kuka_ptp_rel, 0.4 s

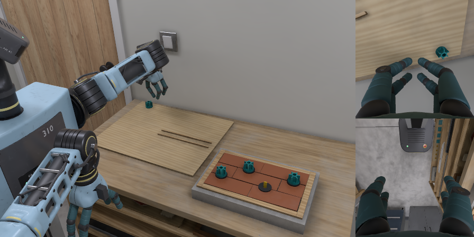R joints 92 24 -80 128 98 -98 15, 284 -20 212, 0 0 -100, 0 100 0, 112, tips 19 -66 131, 19 66 131, -19 66 131, -19 -66 131. L joints 119 67 86 70 -100 -68 -155, -30 766 112, 6 16 -98, -95 31 -1, 10, tips 19 14 131, 19 -13 131, -19 -13 131, -19 13 131. Torso joints 746. Base. Camera 770 -417 832, -44 73 -52, 88 47 -7

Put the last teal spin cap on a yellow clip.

R: PTP_REL {A1 -0.05, A2 0.09, A3 -0.02, A4 -0.09, A5 -0.03, A6 0.01, A7 -0.18}
L: PTP_REL {A1 -0.84, A2 17.39, A3 -3.08, A4 -22.39, A5 2.43, A6 -0.29, A7 11.70}
L: GRIP(10.1)
